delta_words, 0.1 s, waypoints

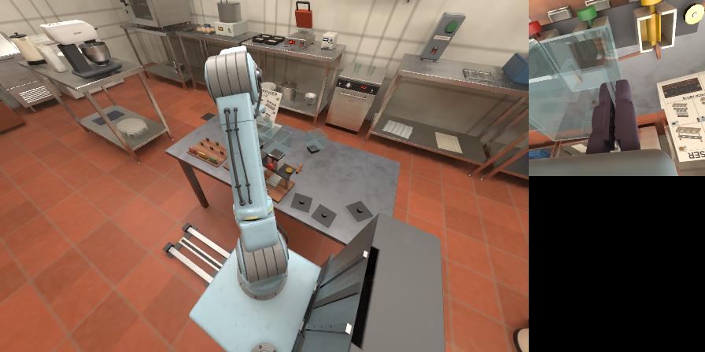R -66 439 703, 1 100 0, -78 1 62, 2. Base. Camera 778, 0 76 65, 100 0 0

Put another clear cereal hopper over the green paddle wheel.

R down 9 tipleft 1 close 2 B500500500
